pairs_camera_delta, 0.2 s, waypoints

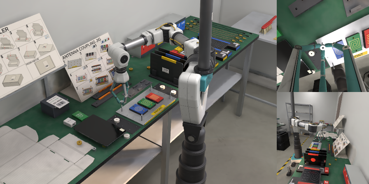R -93 55 2282, 0 83 55, 100 3 -6, 15, tips 0 -14 199, 13 7 199, -12 7 199. Base. Camera 1368, 0 -84 -55

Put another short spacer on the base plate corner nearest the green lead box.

position x=-2 y=+6 z=+0 rotation rx=-0.2 ry=+0.0 rz=+0.0 grip=-13 thumb thumb_x=+0 thumb_y=+7 thumb_z=-2 index index_x=-7 index_y=-6 index_z=-3 middle middle_x=+7 middle_y=-6 middle_z=-3 | base forward=+0 left=+0 turn_left=+0.0
